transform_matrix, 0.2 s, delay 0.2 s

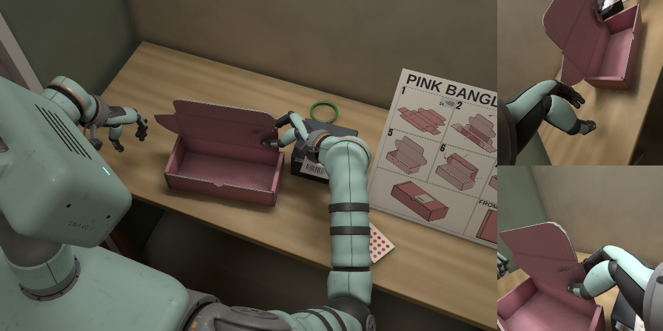R 541 -70 898, -22 83 -51, 94 32 10, 6, tips 12 21 104, 18 39 104, 3 39 105. L 430 195 882, -8 4 -100, -91 41 9, 36, tips 13 -15 105, 17 -64 106, 4 -64 105. Base. Camera -44 -327 1743, 49 26 -83, 40 -92 -5
right matrix: -0.246 0.943 -0.223 0.541 0.459 0.316 0.830 -0.070 0.854 0.102 -0.511 0.898; gripper: 0.006; thumb: 0.012 0.021 0.104; index: 0.018 0.039 0.104; middle: 0.003 0.039 0.105
left matrix: -0.414 -0.907 -0.079 0.430 -0.910 0.413 0.037 0.195 -0.001 0.087 -0.996 0.882; gripper: 0.036; thumb: 0.013 -0.015 0.105; index: 0.017 -0.064 0.106; middle: 0.004 -0.064 0.105
base: 0.000 0.000 0.000

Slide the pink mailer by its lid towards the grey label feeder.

right matrix: -0.263 0.930 -0.257 0.538 0.450 0.354 0.820 -0.071 0.853 0.100 -0.512 0.898; gripper: 0.039; thumb: 0.012 0.007 0.104; index: 0.018 0.065 0.105; middle: 0.003 0.062 0.105
left index: 0.017 -0.063 0.105
